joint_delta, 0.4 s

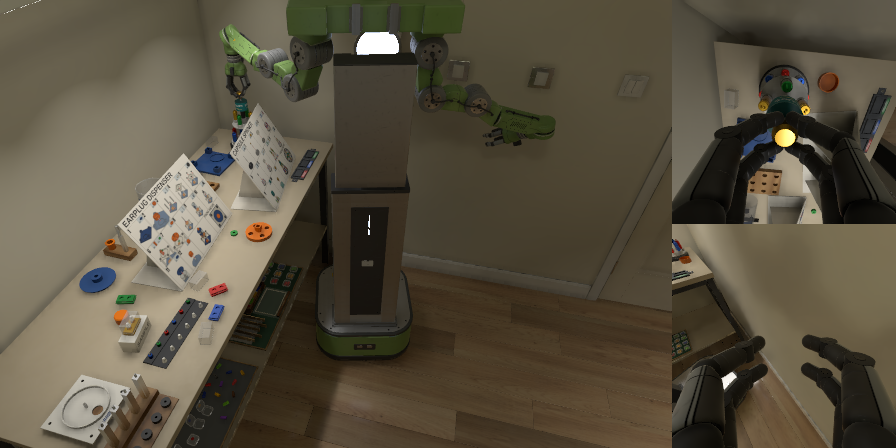R joints 88 8 61 5 101 -140 20, 264 -546 160, 67 51 -54, 60 -80 0, 40, tips 18 -28 147, 18 28 146, -18 28 146, -18 -28 147. L joints 41 27 63 12 46 -128 84, 498 555 269, -1 0 -100, -20 -98 0, 1, tips 19 9 146, 18 -8 145, -18 -7 145, -18 8 145. Torso joints 821. Base. Camera -1484 116 1150, 77 0 -64, 0 -100 -1

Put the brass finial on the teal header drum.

R500501499500500500500501t500501500i500500500m500500500r500500499 L499496495505494511495499t499496499i500505498m500507497r500493497 B500500500
